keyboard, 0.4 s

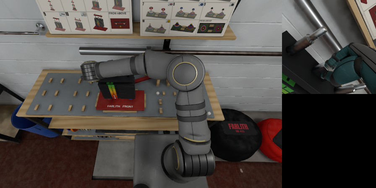R -136 498 446, 19 97 18, 12 -20 97, 0, tips 12 34 103, 18 43 104, 7 49 106. Base. Head 0 57. Camera 787, 0 84 54, 100 0 0

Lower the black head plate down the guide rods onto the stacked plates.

> d2 s6
